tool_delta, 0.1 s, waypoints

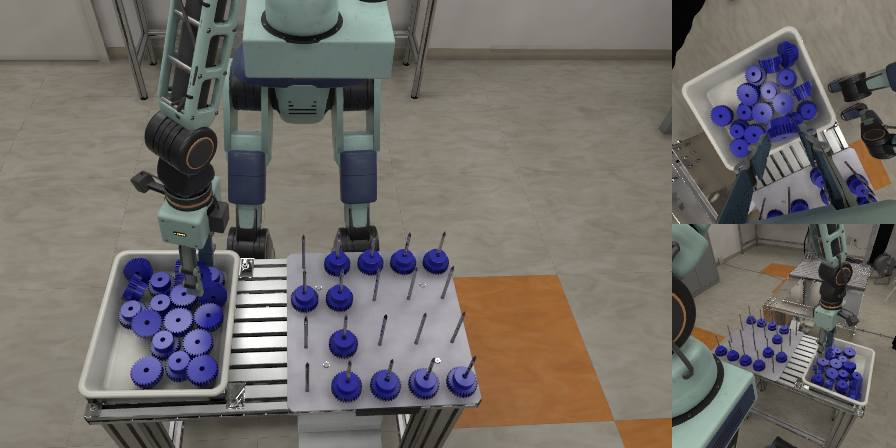R -192 741 517, -6 100 -1, 16 2 99, 49. Base. Camera 871, 3 76 64, 100 -4 0

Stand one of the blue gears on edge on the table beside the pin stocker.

R382540542506552478491 B500500500
